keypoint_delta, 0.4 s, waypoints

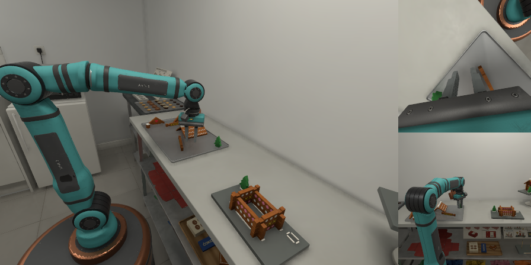R -18 383 746, 0 100 -1, -100 0 9, 28. Camera 473, 2 42 91, 100 -5 0

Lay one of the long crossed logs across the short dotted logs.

R447527589499499515500499490
